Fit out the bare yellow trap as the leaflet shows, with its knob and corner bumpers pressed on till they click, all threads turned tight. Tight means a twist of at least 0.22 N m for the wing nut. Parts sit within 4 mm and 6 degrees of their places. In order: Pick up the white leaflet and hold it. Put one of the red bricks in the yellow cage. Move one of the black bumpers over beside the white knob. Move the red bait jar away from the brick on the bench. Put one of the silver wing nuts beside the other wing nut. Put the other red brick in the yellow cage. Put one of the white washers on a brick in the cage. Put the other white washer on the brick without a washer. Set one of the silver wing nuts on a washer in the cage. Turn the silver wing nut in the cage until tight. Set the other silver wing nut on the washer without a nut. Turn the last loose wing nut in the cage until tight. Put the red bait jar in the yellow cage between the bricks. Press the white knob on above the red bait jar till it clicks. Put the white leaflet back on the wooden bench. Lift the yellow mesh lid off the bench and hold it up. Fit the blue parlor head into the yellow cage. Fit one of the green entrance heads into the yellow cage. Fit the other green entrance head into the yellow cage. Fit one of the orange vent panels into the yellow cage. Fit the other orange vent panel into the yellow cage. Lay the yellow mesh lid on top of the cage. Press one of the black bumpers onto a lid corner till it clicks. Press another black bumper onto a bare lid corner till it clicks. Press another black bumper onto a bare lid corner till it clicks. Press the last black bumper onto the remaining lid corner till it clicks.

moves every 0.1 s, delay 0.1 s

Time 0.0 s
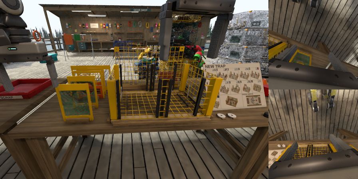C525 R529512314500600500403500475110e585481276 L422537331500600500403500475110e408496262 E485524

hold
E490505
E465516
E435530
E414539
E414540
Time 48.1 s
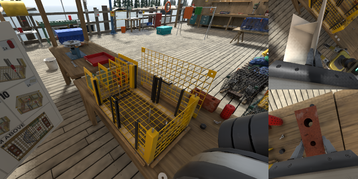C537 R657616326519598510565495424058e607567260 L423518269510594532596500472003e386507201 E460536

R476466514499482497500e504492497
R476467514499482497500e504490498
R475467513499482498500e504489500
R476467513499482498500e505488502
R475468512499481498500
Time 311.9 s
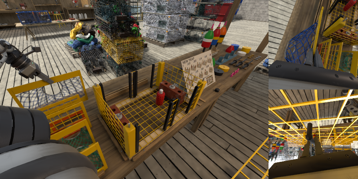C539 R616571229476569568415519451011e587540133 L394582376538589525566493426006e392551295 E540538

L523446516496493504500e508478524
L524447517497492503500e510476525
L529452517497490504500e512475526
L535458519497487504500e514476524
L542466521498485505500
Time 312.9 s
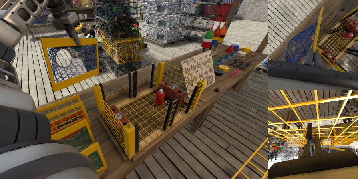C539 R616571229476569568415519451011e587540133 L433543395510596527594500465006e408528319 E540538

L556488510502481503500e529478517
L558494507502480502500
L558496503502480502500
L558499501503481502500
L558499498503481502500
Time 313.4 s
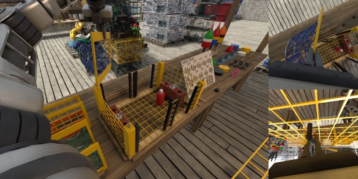C539 R616571229476569568415519451011e587540133 L468539399493594532600505505006e429515331 E540538

L558499494503481501500
L558499491504482501500
L557500488505482502500
L557500486506482502500
L556501484507484501500
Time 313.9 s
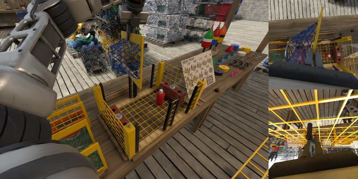C539 R616571229476569568415519451011e587540133 L500539395479591535592506540006e454510335 E540538

L552504482507485501500e547494496
L546506483507486500500e543496494
L534509487506490500500
L521510491504494500500
L509506495
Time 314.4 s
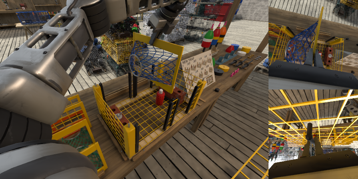C539 R616571229476569568415519451011e586540133 L521543387471587540581500559006e474509334 E540538

hold
hold
hold
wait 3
L499506500
L499512501501499500500
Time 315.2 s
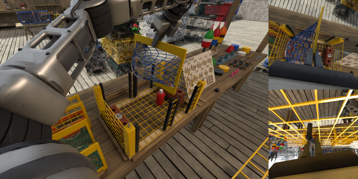C539 R616571229476569568415519451011e587540133 L522544387471587540581500559006e474509334 E540538

L499514501
L499512500500500501500
L499513499
L499516499
L499525500
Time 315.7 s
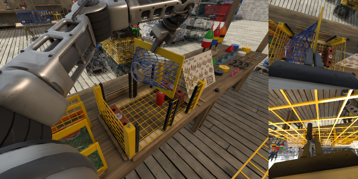C539 R616571229476569568415519451011e586540133 L522551387470586541581500559006e473513335 E540538

L499535500
L499541500
L499543500
L500544500
L500544500
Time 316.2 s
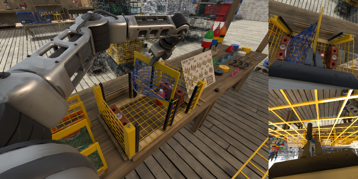C539 R616571229476569568415519451011e586540133 L522570387470586541580500559006e471521337 E540538

L499544500
L499542500
L499537500
L500531500
L500523500
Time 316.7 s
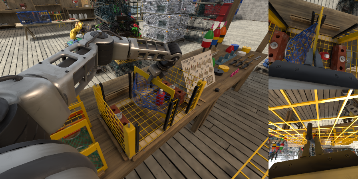C539 R616571228476569568415519451011e586540133 L522595387470587540580500559006e473534338 E540538

L499516500
L499513500
L499512500500500500526
L499508500
hold
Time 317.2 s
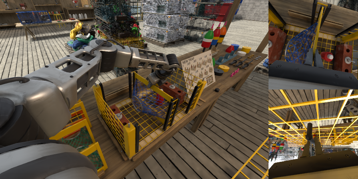C539 R616571229476569568415519451011e586540133 L522604387470587540580500559029e474537338 E540538

hold
hold
hold
L500486500e499490501
L500471499e496482501
L500458496
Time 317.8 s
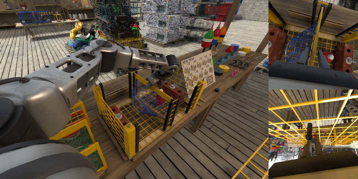C539 R616571228476569568415519451011e587540133 L522602387470586540581500559032e474535338 E540538

L500453490500501500500
L500460470500504500500
L499471450500507500500
L498478440500508500500
L498480438500508500500
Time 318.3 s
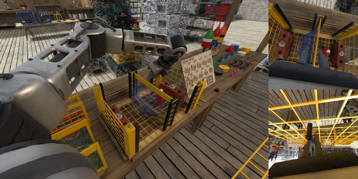C539 R616571229476569568415519451011e587540133 L522580372474586543585499553032e464523339 E540538

L498483440499507500500e494485498
L499487447499506500500e501480496
L499502465499504501500e506488497
L499515482499502501500
L500514494
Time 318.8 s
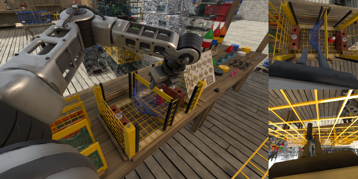C539 R616571229476569568415519451011e587540133 L521575347478586546590499544032e463517338 E540538

L500506498
hold
hold
B499500499
B491500494
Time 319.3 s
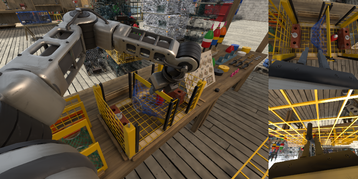C539 R616571229476569568415519451011e587540133 L521578345478587545590500543032e464518338 E540538

B476500485
B460501476
R498497495 B452501471
B454501472
B464501478
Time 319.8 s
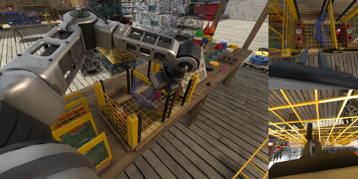C538 R616571228476569568415519451011e587540133 L521578345478586545590500543032e464519338 E540538

L501501502 B481501488
R500499503 B498500491
B510500481
R502500501 B517499464
B522499448
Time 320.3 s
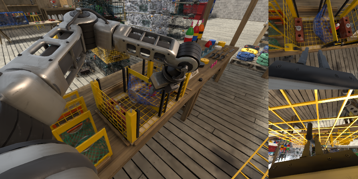C539 R616571228476569568415519450011e587540133 L521578345478587545590500543032e462518336 E540538

L501500499 B524499440
B524499441
L500500500 B520499449
B514499463
B507499481
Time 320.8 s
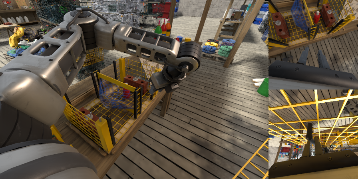C539 R616571228476569568415519451011e586540133 L521578345478587545590500543032e464518338 E540538

L498499500 B502500498
R499498501 L497500500 B500500510
B500500519
B502500528
R500498500 L500500501 B503500536
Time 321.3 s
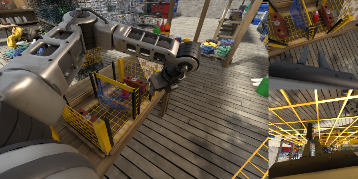C539 R616571229476569568415519451011e586540132 L521578345478587545590500543032e465518338 E540538

L499500501 B503500543
R499498501 B504500550
B505500557
L499500501 B505501563
B505501569
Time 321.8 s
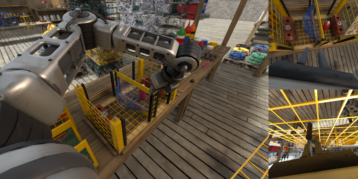C539 R616571229476569568415519450011e586540133 L521578345478587545590500543032e463518338 E540538

R499498500 B505500573
B505500577
B506500579
L499500500 B506501581
B506501582
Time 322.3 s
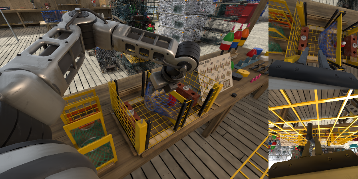C539 R616571229476569568415519450011e584540130 L521578345478587545590500543032e467518338 E540538

B506501582
B506500581
B506500579
B505500576
B505500572
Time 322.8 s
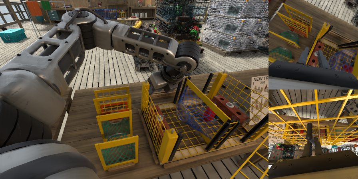C539 R616571229476569568415519450011e584540130 L520578345478587545590500543032e466518338 E540538

B505501567
B505501562
L500500500 B504500556
R500498499 B503500549
B503500542
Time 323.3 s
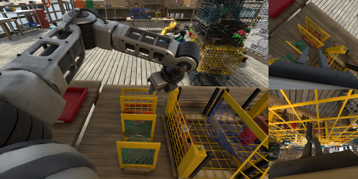C539 R616571229476569568415519450011e585539131 L521578345478587545590500543032e465518338 E540538

B503500534
L501500500 B502500525
R500499498 B501500516
L501500499 B500500508
hold
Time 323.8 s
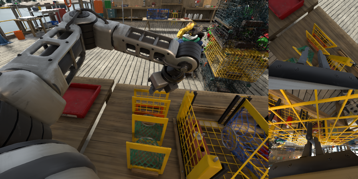C539 R616571229476569568415519451011e587540133 L521578345478587545590500543032e464518338 E540538

hold
hold
hold
L500501497497509504500
L501502493494519508500
L502504490491528511500
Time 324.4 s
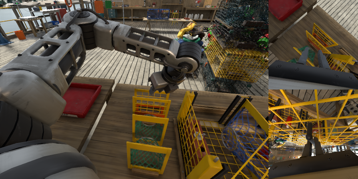C539 R616571229476569568415519451011e586540133 L521579344479587544595507530032e464518338 E540538

L502505488489536514500
L502505485488541517500
L502505484487543518500
L502506484486544518500e503497499
L501506485487544517500
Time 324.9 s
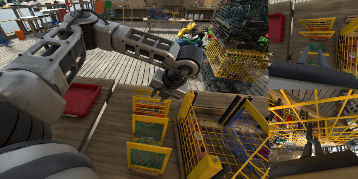C539 R616571229476569568415519451011e586540133 L523582336483591537582534455032e465518338 E540538

L501505485488544516500
L501505485487544515500
L500505485487545514500
L500505485488546513500
L500505485488546513500e501499500
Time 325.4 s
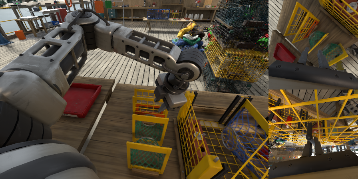C539 R616571229476569568415519451011e587540133 L523584328485594530510531405032e465519338 E540538

L500505485488545513500
L499505486488546512500
L499505486488546511500
L498505486489546511500
L499505485489547510503
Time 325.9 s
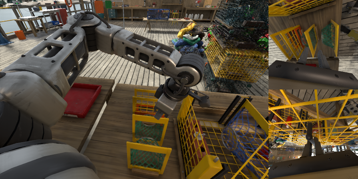C539 R616571229476569568415519451011e587540133 L523587320485597521429505430032e466520338 E540538

L499505485488547508500e500501500
L498505486488547508504
L498504486489547507500
L498504486488547507500
L497504486488547507500
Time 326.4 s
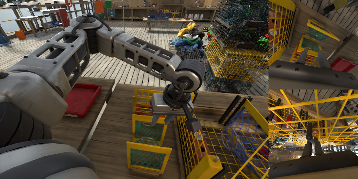C539 R616571229476569568415519451011e586540133 L522590312486598512402485511036e467522338 E540538

L497505487489547506500
L497505486489547504500e500504501
L497504486488547503500e499504501
L496504487488547503500e499505501
L496504487488547502500e499507501
